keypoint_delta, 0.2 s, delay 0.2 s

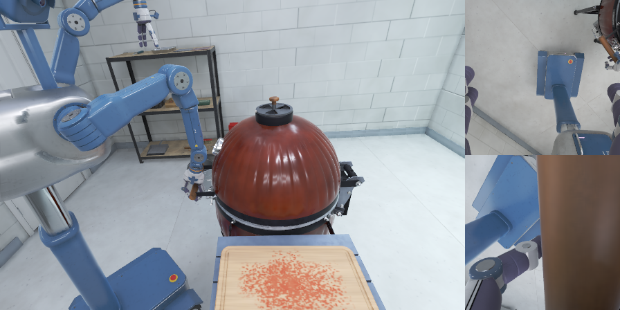R -254 696 850, -31 95 -2, 95 31 -4, 15, tips 0 -1 143, 12 32 146, -12 31 147. L -414 62 1252, 0 100 0, 68 0 -74, 126, tips 0 75 145, 12 -74 147, -12 -74 147. Camera 1522, -4 50 87, 100 8 0

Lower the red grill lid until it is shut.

R500500500504501499495498499t500502499i500497499m500497499 L499500500
